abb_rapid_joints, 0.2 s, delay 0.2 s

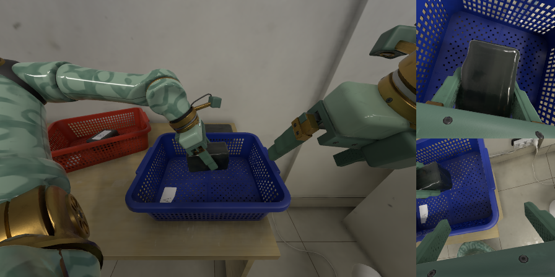R joints 128 11 -63 103 -126 113 14, 517 69 208, 26 41 -88, 71 -70 -12, 108. L joints 22 109 16 136 -91 66 -9, 499 272 92, 37 -31 -88, -65 -76 0, 60. Torso joints 61. Camera 277 63 354, 59 59 -55, 71 -71 0
T_ROB_R: MoveAbsJ [127.8,10.8,-62.9,103.2,-126.2,112.9,14.4], vmax, fine, tool0;
T_ROB_R: g_MoveTo 108.3;
T_ROB_L: MoveAbsJ [22.3,109.3,16.4,136.2,-90.6,65.7,-8.6], vmax, fine, tool0;
T_ROB_L: g_MoveTo 59.9;
Set_torso [60.8];

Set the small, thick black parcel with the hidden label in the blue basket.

T_ROB_L: MoveAbsJ [15.8,107.3,11.4,139.8,-101.0,58.1,-0.7], vmax, fine, tool0;
T_ROB_L: g_MoveTo 55.9;
